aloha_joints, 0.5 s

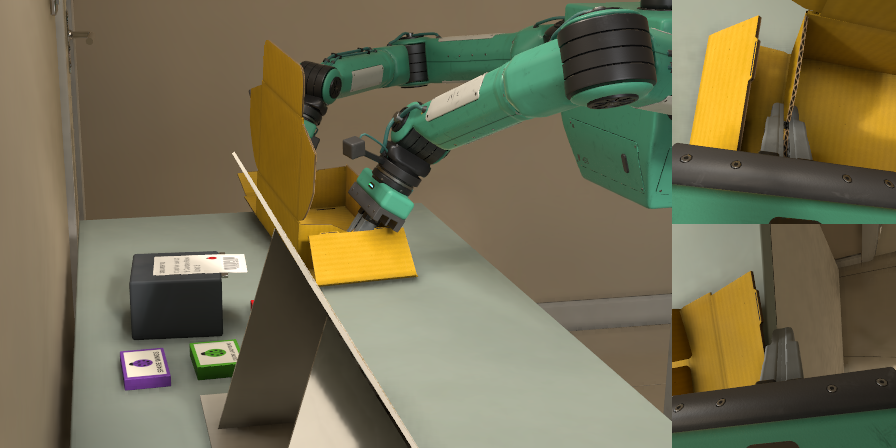R joints 75 62 -79 109 75 -56 52, 640 -268 34, 47 34 -81, 5 -93 -36, 0. L joints 107 35 -119 115 59 -60 97, 614 125 22, 54 -6 -84, 6 -99 11, 3. Torso joints 493. Base. Camera 1025 1624 495, -25 -93 -26, -97 26 0
[1.859, 0.614, -2.070, 2.010, 1.029, -1.043, 1.693, 0.02, 1.316, 1.080, -1.377, 1.906, 1.311, -0.969, 0.903, 0.00, 0.493, 0.000, 0.000, 0.000]

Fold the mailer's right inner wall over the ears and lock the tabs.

[1.860, 0.551, -2.093, 1.996, 1.004, -1.120, 1.703, 0.00, 1.348, 1.009, -1.338, 1.936, 1.322, -1.007, 1.012, 0.00, 0.493, 0.000, 0.000, 0.000]
